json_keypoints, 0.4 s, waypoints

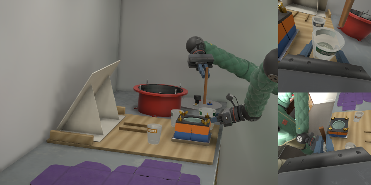R 610 -475 248, -1 85 -53, 100 -2 -6, 11. L 600 -449 51, 82 -47 -32, -50 -87 0, 67. Base. Camera 1301 1446 576, -20 -96 -21, -98 19 7
{"right": {"points": [610.6, -577.3, 311.3, 594.3, -474.9, 249.2, 624.9, -475.6, 247.4]}, "left": {"points": [501.8, -392.3, 89.8, 578.2, -486.9, 50.9, 622.1, -411.2, 51.2]}, "base": [0.0, 0.0, 0.000]}

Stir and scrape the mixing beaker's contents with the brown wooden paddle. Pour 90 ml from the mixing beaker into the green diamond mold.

{"right": {"points": [617.6, -577.6, 295.3, 588.1, -470.6, 248.4, 607.9, -467.1, 248.3]}, "left": {"points": [501.5, -392.3, 89.9, 578.9, -485.4, 51.0, 621.0, -412.7, 51.4]}, "base": [0.1, 0.0, 0.000]}
